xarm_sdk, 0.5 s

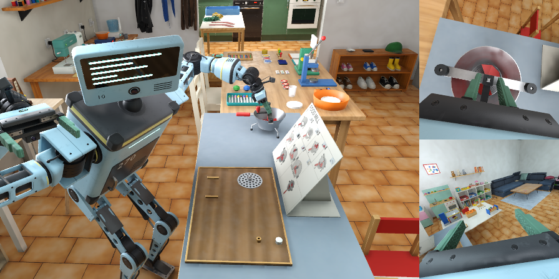R 340 -418 492, 98 -13 -17, -12 -99 9, 110. L 392 687 125, 43 23 -87, 46 -89 0, 35. Base. Camera 941 -700 823, -48 71 -51, 84 54 -3
right.set_servo_cartesian([340.3, -417.7, 492.5, 151.8, -79.1, 21.2])
right.set_gripper_position(850)
left.set_servo_cartesian([391.7, 687.1, 125.3, -179.8, -29.2, 27.2])
left.set_gripper_position(270)
base.move(0.0, 0.0, 0.0)

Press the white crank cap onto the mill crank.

right.set_servo_cartesian([340.3, -417.9, 492.4, 151.8, -79.1, 21.2])
left.set_servo_cartesian([426.1, 605.8, 155.2, -179.9, -29.4, 24.3])
base.move(-0.2, 0.1, 0.0)
